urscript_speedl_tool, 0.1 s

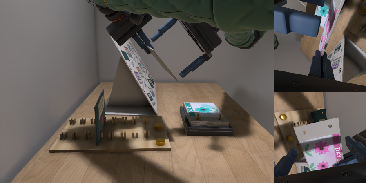R 84 77 631, -77 64 -6, -63 -77 -6, 110. L 31 65 704, 55 71 44, -77 64 -6, 2. Base. Camera 1092, 0 26 96, 100 1 0

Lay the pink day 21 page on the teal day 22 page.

speedl(in_tool([0.001, 0.000, 0.024, 0.00, 0.00, 0.00]), a=5) # right
rq_move(0) # right
speedl(in_tool([0.000, 0.000, 0.000, 0.00, 0.00, 0.00]), a=5) # left
rq_move(255) # left
set_base([0.000, 0.000, 0.00])
